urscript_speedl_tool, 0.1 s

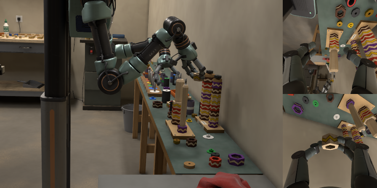R 244 282 1499, 50 82 28, -50 0 87, 34, tips 0 -25 145, 12 26 146, -12 26 146. L 152 400 1887, 10 82 -57, 99 0 16, 72, tips 0 45 145, 12 -44 147, -12 -44 147. Base. Camera 594, 1 24 97, 100 -5 0

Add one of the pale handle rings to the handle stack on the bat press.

speedl(in_tool([-0.007, 0.019, -0.001, 0.02, 0.01, -0.02]), a=5) # right
rq_move(217) # right
set_thumb([0.000, 0.000, 0.000]) # right
set_index([0.000, 0.000, 0.000]) # right
set_middle([0.000, 0.000, 0.000]) # right
speedl(in_tool([0.016, -0.002, -0.008, 0.00, -0.03, 0.00]), a=5) # left
rq_move(107) # left
set_thumb([0.000, 0.000, 0.000]) # left
set_index([0.000, 0.000, 0.000]) # left
set_middle([0.000, 0.000, 0.000]) # left
set_base([-0.102, 0.207, 0.23])
